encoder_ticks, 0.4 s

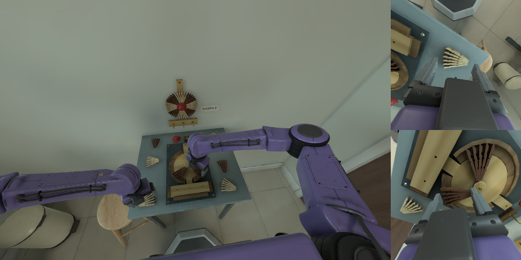R joints 88 32 76 110 -72 -89 -30, 426 -57 854, 2 3 -100, 70 71 4, 71. L joints 107 59 50 139 -81 -79 -58, 323 188 847, 0 0 -100, -35 94 0, 84. Torso joints 745. Base. Camera 129 -10 1460, 68 -9 -73, -13 -99 0
3045,2415,2918,3300,1232,1032,1707,71,3267,2719,2620,3625,1128,1148,1390,84,745,0,0,2048

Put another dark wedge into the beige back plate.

3044,2415,2917,3300,1228,1035,1706,61,3265,2718,2617,3623,1124,1150,1390,84,745,0,0,2048
